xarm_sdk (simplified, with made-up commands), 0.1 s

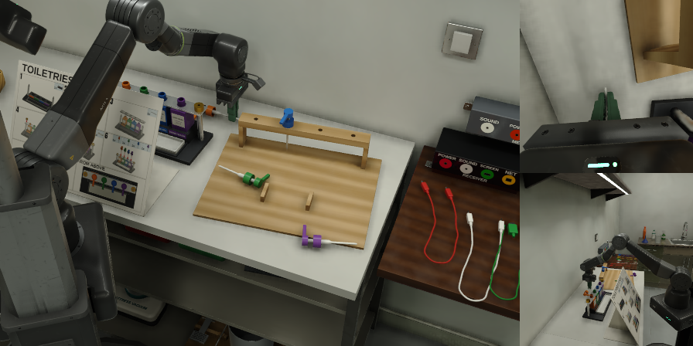R 488 -529 867, 1 -1 -100, -77 64 -1, 4. Base. Camera -1065 -189 2095, 71 -19 -67, -25 -97 1
arm.set_servo_cartesian([488.1, -529.0, 866.6, -179.6, 0.0, -129.4])
arm.set_gripper_position(28)
base.move(0.0, 0.0, 0.0)

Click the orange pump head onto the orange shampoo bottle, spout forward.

arm.set_servo_cartesian([488.2, -529.0, 866.6, -179.5, 0.0, -129.4])
arm.set_gripper_position(96)
base.move(0.0, -0.1, 0.0)
